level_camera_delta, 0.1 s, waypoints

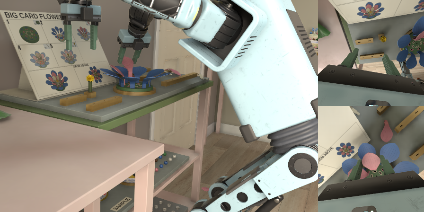R -111 159 1303, -27 86 42, 85 1 53, 50. L -232 94 1062, 1 100 0, 76 0 65, 71. Base. Camera 1085, 1 25 97, 100 -5 0

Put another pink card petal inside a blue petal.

R499507501500500500498 L499500501 B500500500
